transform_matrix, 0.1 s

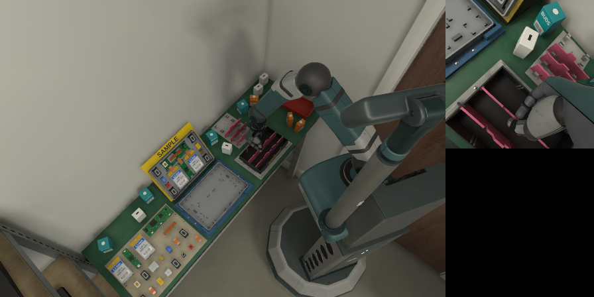R 381 239 851, -52 -31 -80, 68 41 -60, 0, tips 19 43 122, 19 53 108, 6 43 71. Base. Camera -253 566 2134, 47 -12 -87, -32 -95 -5
matrix: -0.518 0.681 -0.517 0.381 0.855 0.413 -0.313 0.239 0.000 -0.605 -0.797 0.851; gripper: 0.000; thumb: 0.019 0.043 0.122; index: 0.019 0.053 0.108; middle: 0.006 0.043 0.071
base: 0.000 0.000 0.000

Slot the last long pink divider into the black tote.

matrix: -0.518 0.682 -0.516 0.380 0.855 0.412 -0.315 0.239 -0.003 -0.604 -0.797 0.848; thumb: 0.020 0.051 0.119; index: 0.019 0.051 0.107
